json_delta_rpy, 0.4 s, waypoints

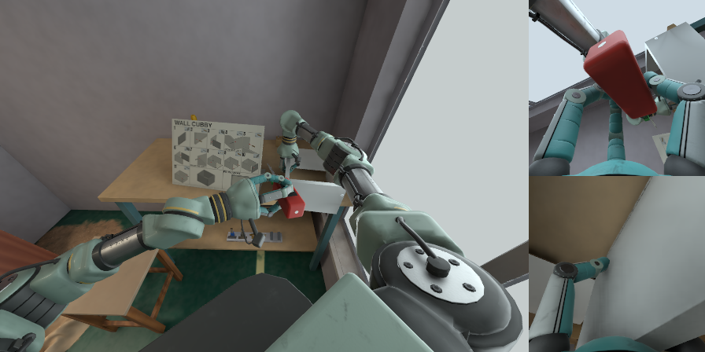R 579 -506 859, 1 0 -100, 69 72 1, 7, tips 0 -19 145, 4 6 145, -5 6 144. L 318 -270 1080, -13 -99 -7, -8 8 -99, 24, tips 0 47 145, 6 -4 141, -3 -4 145. Base. Head -34 40. Camera 93 -48 1378, 63 -43 -65, -57 -82 0

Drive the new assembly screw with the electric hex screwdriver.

{"right": {"position": {"x": -1.9, "y": 0.2, "z": -14.3}, "rotation": {"roll": 0.1, "pitch": 0.2, "yaw": -0.2}, "grip": 0.37, "thumb": {"thumb_x": 0.0, "thumb_y": 39.8, "thumb_z": -30.7}, "index": {"index_x": -40.4, "index_y": -26.8, "index_z": -57.1}, "middle": {"middle_x": 39.1, "middle_y": -25.5, "middle_z": -53.5}}, "left": {"position": {"x": -40.5, "y": 0.8, "z": -83.5}, "rotation": {"roll": 12.1, "pitch": -7.4, "yaw": -15.8}, "grip": 0.24, "thumb": {"thumb_x": 0.0, "thumb_y": -53.0, "thumb_z": -26.0}, "index": {"index_x": -31.8, "index_y": 19.6, "index_z": -37.6}, "middle": {"middle_x": 32.0, "middle_y": 28.5, "middle_z": -38.2}}}
